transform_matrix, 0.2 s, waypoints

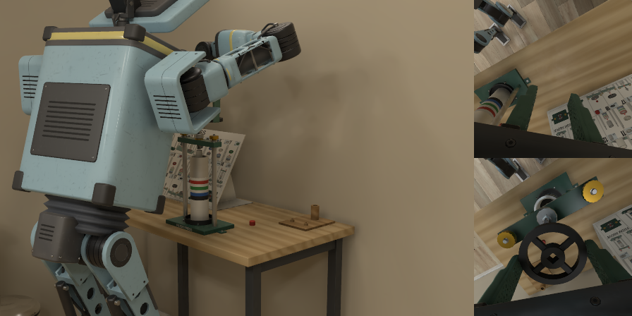R 401 -62 356, 0 0 -100, 51 86 0, 83. L 389 203 309, 0 0 -100, 82 57 1, 42. Base. Camera -1302 -1256 570, 83 53 -16, 54 -84 0
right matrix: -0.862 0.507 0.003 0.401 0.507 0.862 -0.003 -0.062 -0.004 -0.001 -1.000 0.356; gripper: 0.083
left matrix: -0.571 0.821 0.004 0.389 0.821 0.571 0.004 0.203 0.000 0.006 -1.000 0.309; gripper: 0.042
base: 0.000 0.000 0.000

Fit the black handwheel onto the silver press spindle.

right matrix: -0.862 0.507 0.003 0.386 0.507 0.862 -0.003 -0.053 -0.004 -0.001 -1.000 0.355; gripper: 0.073
left matrix: -0.571 0.821 0.004 0.389 0.821 0.571 0.004 0.204 0.000 0.006 -1.000 0.308
